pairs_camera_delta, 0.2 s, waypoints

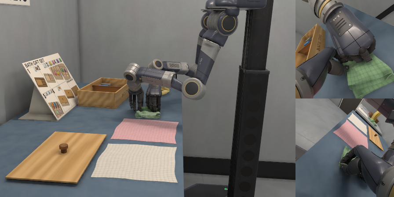R 50 57 1577, 3 98 21, -9 21 -97, 0, tips 15 36 124, 22 50 126, 4 52 126, -13 48 122, -28 49 109. L -40 54 1581, 3 97 23, -9 23 -97, 0, tips 16 -38 124, 22 -53 126, 8 -50 126, -13 -47 122, -27 -49 110. Base. Camera 475, 2 -97 -26

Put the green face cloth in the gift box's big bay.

R: position x=+0 y=-1 z=-1 rotation rx=+0.1 ry=+0.0 rz=-0.2 grip=-1 thumb thumb_x=+5 thumb_y=+35 thumb_z=-17 index index_x=-4 index_y=-20 index_z=-10 middle middle_x=+1 middle_y=-11 middle_z=-6 ring ring_x=+0 ring_y=-1 ring_z=+0 little little_x=+0 little_y=+0 little_z=+0 | L: position x=-1 y=-2 z=-2 rotation rx=-0.1 ry=+0.1 rz=-0.1 thumb thumb_x=+3 thumb_y=-35 thumb_z=-18 index index_x=-2 index_y=+23 index_z=-11 middle middle_x=-3 middle_y=+11 middle_z=-6 ring ring_x=+0 ring_y=-1 ring_z=-1 little little_x=+0 little_y=+0 little_z=+0 | base forward=+0 left=+0 turn_left=+0.0
